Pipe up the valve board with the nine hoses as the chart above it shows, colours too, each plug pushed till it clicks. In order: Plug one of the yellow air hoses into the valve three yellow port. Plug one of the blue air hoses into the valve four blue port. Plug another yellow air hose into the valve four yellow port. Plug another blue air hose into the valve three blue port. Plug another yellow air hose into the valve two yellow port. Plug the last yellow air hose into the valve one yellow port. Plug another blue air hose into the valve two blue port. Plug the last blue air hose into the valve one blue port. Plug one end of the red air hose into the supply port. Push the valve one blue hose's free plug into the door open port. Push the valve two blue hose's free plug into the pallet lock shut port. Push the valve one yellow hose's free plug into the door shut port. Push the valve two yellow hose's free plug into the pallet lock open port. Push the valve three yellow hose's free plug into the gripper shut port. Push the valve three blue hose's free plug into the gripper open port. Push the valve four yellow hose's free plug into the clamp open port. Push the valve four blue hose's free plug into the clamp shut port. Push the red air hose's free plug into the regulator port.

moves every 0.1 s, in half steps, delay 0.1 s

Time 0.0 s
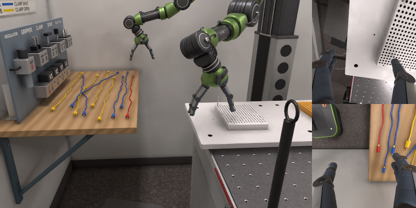C522 R477588682500600500401500485126t500425646i512574647m488574647e541502679 L550589464500600500599500515126t500575645i512426647m488426647e588512525

R503498502 L503498502
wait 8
R503498502499500502500 L500494503499502502500t500499500i500501500m500501500
R497504500500500507500 L501480508491512506500t500491500i500509500m500509500
R492512501500498514500 L504464515480524510500t500488500i500512500m500512500
R487524501501496526500 L508454523475532514500t500489500i500511500m500511500
R490534500502496536500 L511450530471534516500t500489500i500511500m500511500
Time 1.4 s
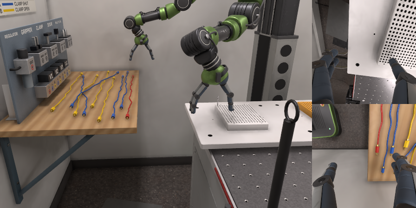C522 R476590682495600500401496485126t500425646i512574647m488574647e544506679 L550585464496600494600504506112t500565646i512436647m488436647e594519533

R508548499501494543500 L511454533471534516500t500489500i500511500m500511500
R530558496504492547500 L510458534472532515500t500489500i500511500m500511500
R560566496504490547500 L510462537475532514500t500489500i500511500m500511500
R584568496505488548500 L509466539475530514500t500489497i500511496m500511496
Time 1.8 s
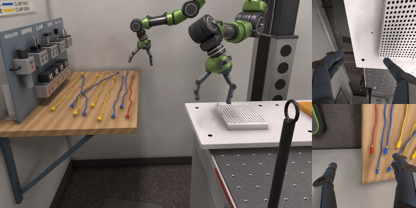C522 R477598682472596501406473481126t500425646i512574647m488574647e563520678 L551578469484597480598513486086t500552646i512449647m488449647e604527546

R606568497504488542500 L511472540478530514500t500489493i500511492m500511492
R620568497505486538500 L513474541478528514500t500488487i500513486m500513486
R626564496505486531500 L511478543479526512500t500488486i500512487m500512487
R630562497505486523500 L510480544479524512500t500489491i500511492m500511492
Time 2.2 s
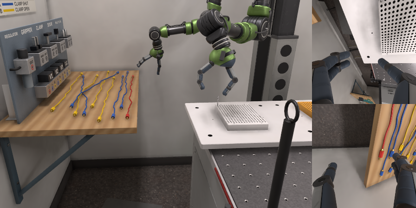C522 R493610681450587501416452473126t500425646i512574647m488574647e593531678 L553573476472592472593518467055t500537637i512465636m488465636e615531558

R629560498504488518500 L510482544480524510500t500489496i500510497m500510497
R629560498503488512500 L510484544480522510500t500490498i500506499m500506499
R629558498503488510500 L511488543483522510500t500494499i500506499m500506499
R629558498503486507500 L511490543484520508500t500495500i500505500m500505500
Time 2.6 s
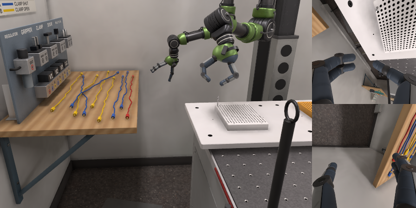C522 R515620680441581500424445465126t500425646i512574647m488574647e616532678 L554570483462586466586519452031t500524630i512476631m488476631e625533568

R629556501502486504500 L511492543486518510500t500495497i500505498m500505498
R629556501502488504500 L510494541487518508500t500498500i500503500m500503500
R629556501502488501500 L511496540487516508500t500493497i500505498m500505498
R629556501501488498500 L510496537488514506500t500501501i500499501m500499501
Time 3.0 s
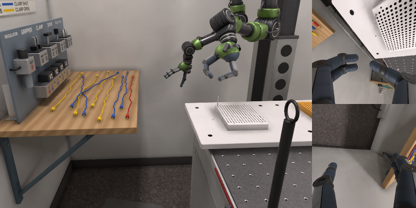C522 R536630679439580496428444459126t500425646i512574647m488574647e632530680 L556569490454581464579519442022t500520628i512481630m488481630e634532575

R629556501501486496500 L509496536490512507500t500501501i500499501m500499501
R629556501501486496500 L508496533491512506500
R628556503499488494500 L508498530494510505500
R628556503499488494500 L507500527495508504500
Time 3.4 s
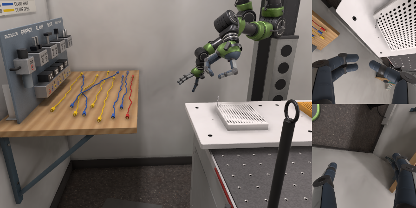C522 R558639679441581492431445453126t500425646i512574647m488574647e643527682 L557568495449577463574518435022t500520629i512481631m488481631e641531580

R628554503499488492500 L505500523495506504500
R630554504500488490500 L505500521
R627554505498488489500
R627554505498488489500e519490511
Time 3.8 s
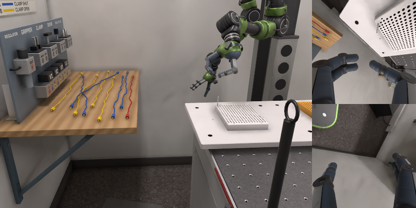C522 R580649679446583488432448449126t500425646i512574647m488574647e649524683 L558568499446576463572517432022t500520629i512481631m488481631e645530583

R621550505498490489500e517492493
R615546504498490489500
R614544505498492486500
R620546504498490486500
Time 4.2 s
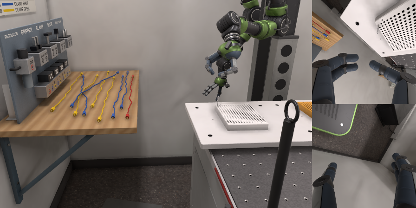C522 R600658679452586483432452445126t500425646i512574647m488574647e651523682 L558568500446575463571517432022t500520629i512481631m488481631e645530583

R620546507497490483500
R620544507498490482500
R600536508497494483500
R577526506498496486500
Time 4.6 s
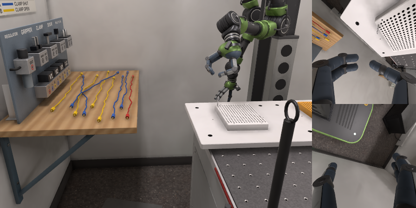C522 R621665680461590480431457442126t500425646i512574647m488574647e649524683 L558568500446575463571517432022t500520629i512481631m488481631e645530583

R547514504
R522506501501498496500
R507502500
hold
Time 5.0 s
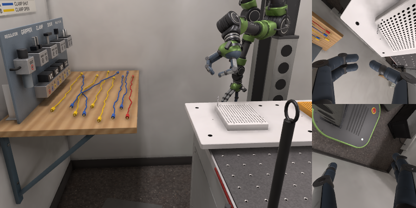C522 R629668680466591479430460441126t500425646i512574647m488574647e648525683 L558568500446575463571517432022t500520629i512481631m488481631e645530583

hold
hold
B502500497
B507501490
B515502480
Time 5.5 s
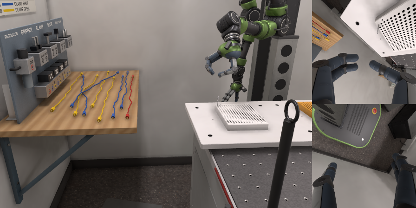C522 R629668680466592479429460442126t500425646i512574647m488574647e647525683 L557568500446575463571517432022t500520629i512481631m488481631e643530582

B523503469
L491504499 B530503459
B536504451
B542504443
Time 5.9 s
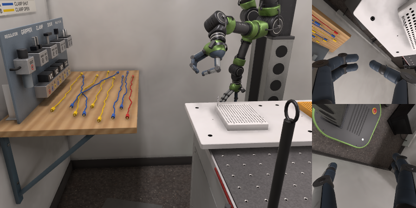C522 R624668678464592482424460449126t500425646i512574647m488574647e642525678 L535568506442575469564518425022t500520629i512481631m488481631e626530579

B547504436
B552504430
B555504425
B558504421
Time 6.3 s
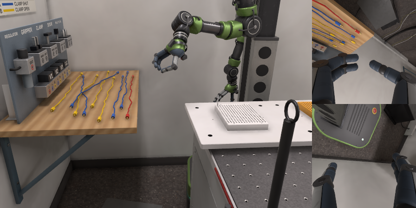C522 R614668676461592490415460465126t500425646i512574647m488574647e631525672 L493568525437575480548518414022t500520629i512481631m488481631e596530578

B559504419
B560505418
B559505419
B557504421
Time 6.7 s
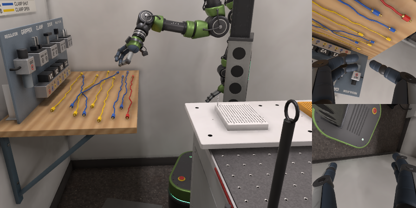C522 R601668676460592500409460486126t500425646i512574647m488574647e617525668 L447568558435576496526517405022t500520629i512481631m488481631e560530585

B555504425
B552504430
B547504435
B542504442
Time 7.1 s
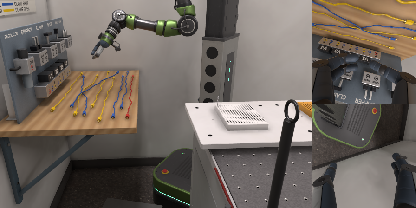C522 R590668678461592508408460506126t500425646i512574647m488574647e604525668 L414568598435576510505517402022t500520629i512481631m488481631e531530599

B536504450
B530503459
B523502468
B516502479
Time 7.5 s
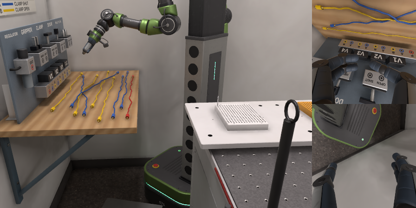C522 R583668682462592514410460519126t500425646i512574647m488574647e597525669 L397568626438576519491517402022t500520629i512481631m488481631e516530609

B508501489
hold
hold
hold
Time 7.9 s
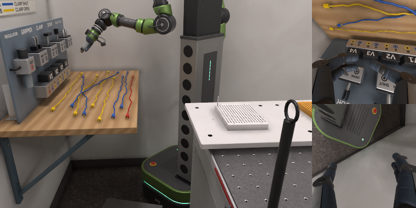C522 R582668682463592515411460522126t500425646i512574647m488574647e596525669 L395568633438576521488517402022t500520629i512481631m488481631e514530611

hold
hold
hold
R500506500e500506500 L499506502
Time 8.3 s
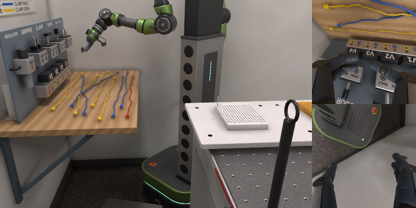C522 R582668682463592515411460522126t500425646i512574647m488574647e596525669 L395568632438575521488517402022t500520629i512481631m488481631e513530611

R500520500e500520500 L500520500e500520500
R501538498e500538500 L501536498e500536500
R500550500e498550503 L501550498e500548500
R500554500e499554502 L500554500e500552500
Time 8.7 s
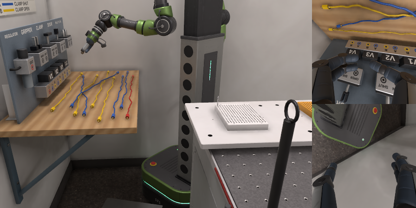C522 R582672682463592515411460522126t500425646i512574647m488574647e595530669 L395572632438575521488517402022t500520629i512481631m488481631e513534611

R500546500e505548496 L500546500e500550500
R500530500e506530495 L500530500e500534500
hold
hold
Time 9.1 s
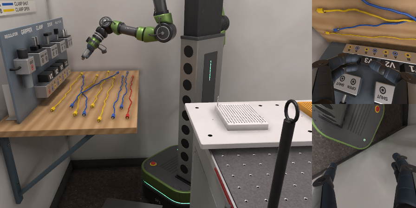C522 R582679682463592515411460522126t500425646i512574647m488574647e596536669 L395579632438575521488517402022t500520629i512481631m488481631e513541611

hold
hold
L491508523497510498500
L482516546494520498500
L471524572491530496500
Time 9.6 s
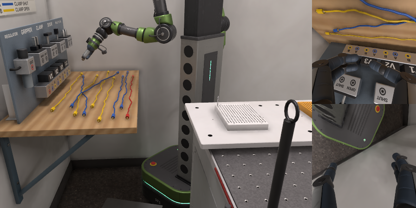C522 R582679682463592515411460522126t500425646i512574647m488574647e596536669 L394580634439576522485517403022t500520629i512481631m488481631e512541611

L466530586486538495500
L460532594485542494500
L459534599485544494500
L459534599487544494500
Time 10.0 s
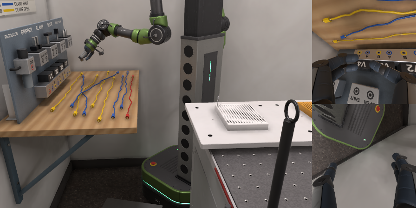C522 R582679682463592515411460522126t500425646i512574647m488574647e596536669 L389585649446580528465510407022t500520629i512481631m488481631e502543613

L459534599487544494500
L459532599487544494500
L460532597486544495500
L463532594486544495500
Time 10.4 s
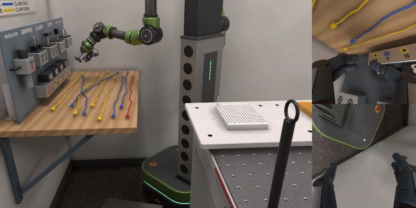C522 R582679682463592515411460522126t500425646i512574647m488574647e596536669 L382591666458584534443504418022t500520629i512481631m488481631e490544619

L466534586486544495500
L469532578486544495500
L472532571486544495500
L474532565485544494500
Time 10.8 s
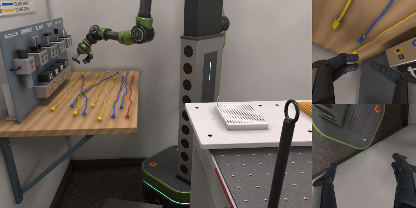C522 R582679682463592515411460522126t500425646i512574647m488574647e596536669 L377597680469588536424500436022t500520629i512481631m488481631e479543626

L475532559486542492500
L478530551487542494500
L482530546486544495500
L483530542486544495500
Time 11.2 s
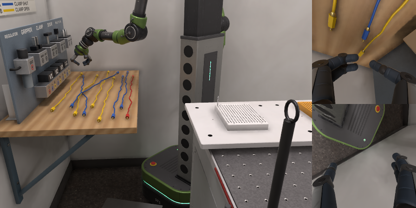C522 R582679682463592515411460522126t500425646i512574647m488574647e596536669 L373603691482592534410498457022t500520629i512481631m488481631e470540633

L483532542486544495500
L484532540487542494500
L485530538487540494500
L488522531491534496500
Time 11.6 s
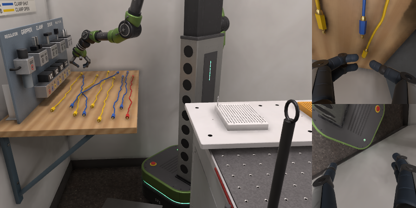C522 R582679682463592515411460522126t500425646i512574647m488574647e596536669 L371609698493595530402499481022t500520629i512481631m488481631e461537639

L491516523492526497500
L496508512
hold
hold
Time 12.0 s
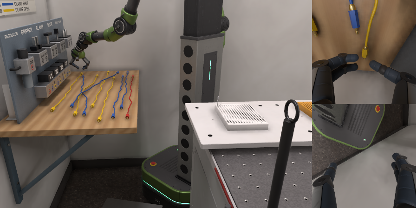C522 R582679682463592515411460522126t500425646i512574647m488574647e596536669 L369612701499597526400500495022t500520629i512481631m488481631e456534642

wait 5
L503498500
hold
hold
L502520497
L501540496
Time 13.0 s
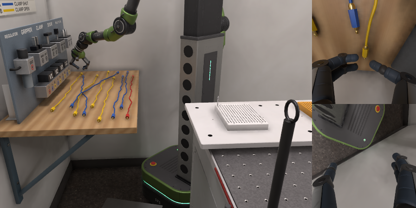C522 R582679682463592515411460522126t500425646i512574647m488574647e596536669 L369613701499597526400500496022t500520629i512481631m488481631e456534642

L501546496
L500538497499500502500
L502532497
L501526498
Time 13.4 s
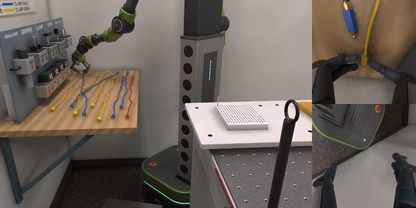C522 R582679682463592515411460522126t500425646i512574647m488574647e596536669 L369620701499597525400500496022t500520629i512481631m488481631e454533643

L501516498
hold
L504502498
Lt500496500i500504500m500504500
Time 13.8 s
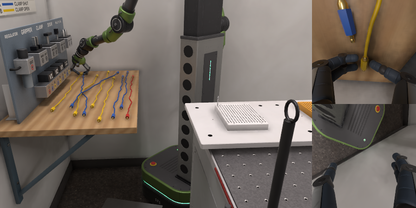C522 R582679682463592515411460522126t500425646i512574647m488574647e596536669 L369622701499597525400500496022t500520629i512481630m488481631e452532644

Lt500495500i500505500m500505500
Lm500505500
Lt500495500i500504501m500505500
Lt500495500i500504501m500505500
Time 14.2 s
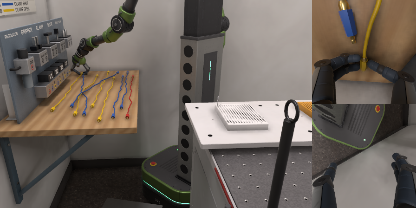C522 R582679682463592515411460522126t500425646i512574647m488574647e596536669 L369622701499597525400500495012t500515629i512485630m488486631e453532644

Lt500500501i500504501m500505500
Lt500497498i500502499m500503498
Lt500488491i500508495m500509494
Lt500481485i500512492m500513491
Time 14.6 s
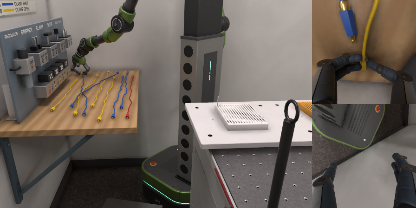C522 R582679682463592515411460522126t500425646i512574647m488574647e596536669 L369622701499597525400500495008t500513629i512488630m488488631e453532644

Lt500480485i500515491m500516490
Li500516491
L501494498t500484490
L500486500
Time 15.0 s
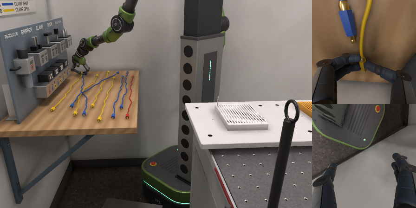C522 R582679682463592515411460522126t500425646i512574647m488574647e596536669 L369622701499597525400500496004t500509625i512487631m488488631e453532644

L500470500
L500456500
L503450500
L503452500
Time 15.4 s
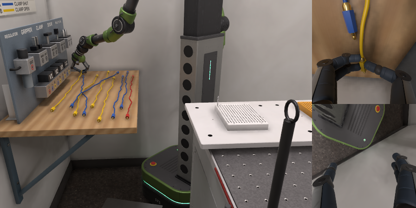C522 R582679682463592515411460522126t500425646i512574647m488574647e596536669 L369616701499597525400500495004t500509625i512487631m488488631e455534642

L503468500
hold
hold
hold
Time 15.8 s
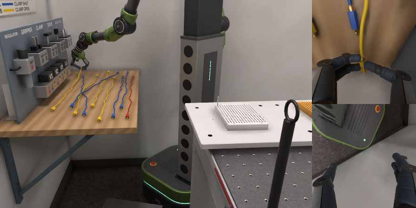C522 R582679682463592515411460522126t500425646i512574647m488574647e596536669 L369613701499597525400500496004t500509625i512487631m488488631e456534642

L515482489501490498500
L532464476501478498500
L551446460502466497500
L561434453502460497500
L564432448503456495500
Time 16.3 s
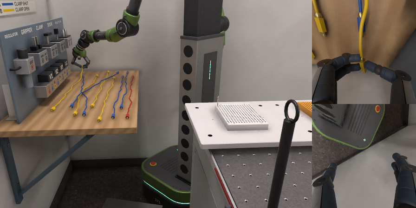C522 R582679682463592515411460522126t500425646i512574647m488574647e596536669 L374607697496597526402501483004t500509625i512487631m488488631e465539636

L563436446502454494500
L555446443502452494500
L547456440502452494500
L540466437502454494500
